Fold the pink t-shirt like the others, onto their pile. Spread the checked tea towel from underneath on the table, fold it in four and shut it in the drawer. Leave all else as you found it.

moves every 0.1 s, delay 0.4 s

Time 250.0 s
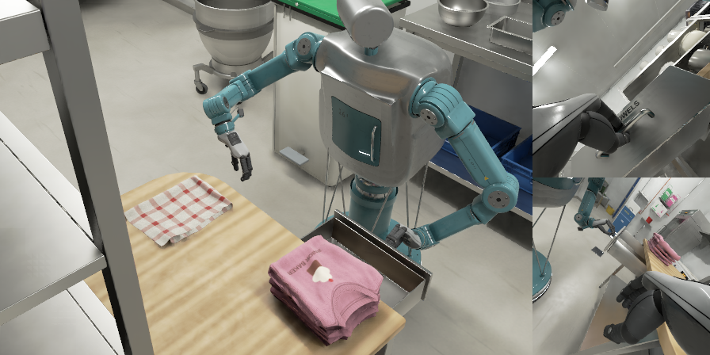C538 R480765600503600496553495415045t515517625i521577626m504577626e482736687 L585782529427516434511599511000t514457623i517449624m504452623e666743549

L506499505
L506498505
L505498505
L505498504
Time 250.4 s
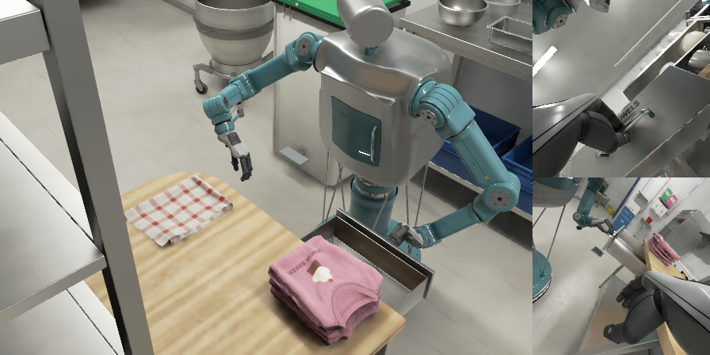C538 R480765600503600496553495415045t515517625i521577626m504577626e482736687 L587782531427516434511599511000t514457623i517449624m504452623e666743550

L505499504
L505499505
L505498505
L505498505
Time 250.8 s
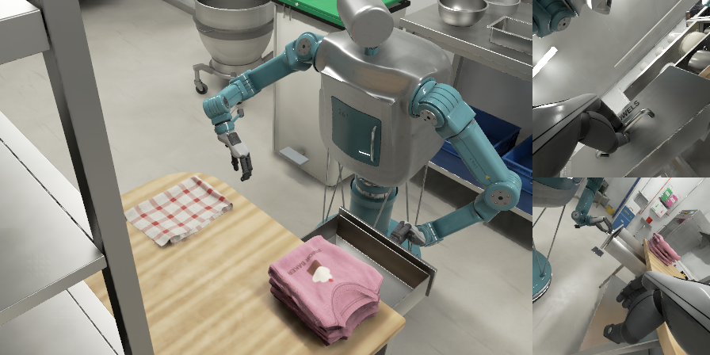C538 R480765600503600496553495415045t515517625i521577626m504577626e482736687 L589782533427516434512599511000t514457623i517449624m504452623e667742550

L505499505
L505499505
L505498505
L505498505
